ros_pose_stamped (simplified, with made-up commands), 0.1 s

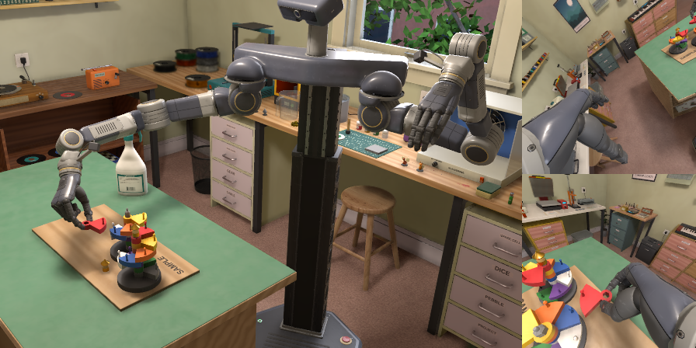R 555 -507 140, 3 50 -87, 100 -5 0, 7, tips 15 31 124, 15 64 125, 7 44 66, -10 40 58, -21 39 53. L 372 339 437, 2 -5 -100, -92 38 -4, 96, tips 15 12 123, 21 -106 124, 4 -106 125, -13 -107 122, -28 -104 102. Base. Camera 1634 304 885, -87 -25 -42, -29 96 3
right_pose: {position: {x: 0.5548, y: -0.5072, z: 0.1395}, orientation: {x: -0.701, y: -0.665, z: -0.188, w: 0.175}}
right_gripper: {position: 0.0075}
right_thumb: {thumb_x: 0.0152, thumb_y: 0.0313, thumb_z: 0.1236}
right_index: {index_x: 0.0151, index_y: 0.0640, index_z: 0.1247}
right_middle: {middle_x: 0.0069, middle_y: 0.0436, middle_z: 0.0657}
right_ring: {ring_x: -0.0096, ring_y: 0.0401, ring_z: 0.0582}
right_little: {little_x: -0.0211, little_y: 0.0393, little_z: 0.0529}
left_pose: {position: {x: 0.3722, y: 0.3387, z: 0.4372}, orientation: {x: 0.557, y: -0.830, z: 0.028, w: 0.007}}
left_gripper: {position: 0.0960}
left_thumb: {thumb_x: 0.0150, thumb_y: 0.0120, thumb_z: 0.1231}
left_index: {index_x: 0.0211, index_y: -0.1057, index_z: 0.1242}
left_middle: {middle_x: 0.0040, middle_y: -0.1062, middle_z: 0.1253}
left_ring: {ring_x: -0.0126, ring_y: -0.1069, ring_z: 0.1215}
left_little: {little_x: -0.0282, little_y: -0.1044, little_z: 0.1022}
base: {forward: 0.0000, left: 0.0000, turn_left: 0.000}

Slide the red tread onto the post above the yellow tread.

right_pose: {position: {x: 0.5424, y: -0.4939, z: 0.1758}, orientation: {x: -0.648, y: -0.716, z: -0.174, w: 0.192}}
right_gripper: {position: 0.0000}
right_thumb: {thumb_x: 0.0173, thumb_y: 0.0504, thumb_z: 0.1170}
right_index: {index_x: 0.0182, index_y: 0.0455, index_z: 0.1183}
right_middle: {middle_x: 0.0069, middle_y: 0.0435, middle_z: 0.0640}
right_ring: {ring_x: -0.0098, ring_y: 0.0403, ring_z: 0.0579}
right_little: {little_x: -0.0211, little_y: 0.0403, little_z: 0.0513}
left_pose: {position: {x: 0.3725, y: 0.3387, z: 0.4372}, orientation: {x: 0.557, y: -0.830, z: 0.027, w: 0.007}}
base: {forward: -0.0001, left: 0.0001, turn_left: 0.000}
